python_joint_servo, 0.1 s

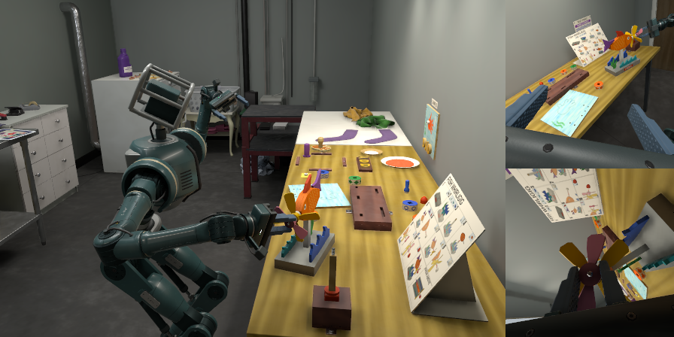R joints -10 80 22 96 -41 44 49, 514 -418 177, 77 61 -20, -32 10 -94, 27. L joints -19 70 92 126 -47 83 -28, 253 327 341, 69 -67 -27, -71 -55 -44, 110. Torso joints 246. Base. Camera 565 -1521 709, -12 94 -32, 99 12 -3
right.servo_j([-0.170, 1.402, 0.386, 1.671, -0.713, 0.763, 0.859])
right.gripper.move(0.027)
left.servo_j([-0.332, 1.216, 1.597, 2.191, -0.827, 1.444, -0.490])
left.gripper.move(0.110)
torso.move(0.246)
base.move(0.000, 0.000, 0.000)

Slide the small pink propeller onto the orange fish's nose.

right.servo_j([-0.163, 1.411, 0.377, 1.669, -0.704, 0.761, 0.856])
right.gripper.move(0.000)
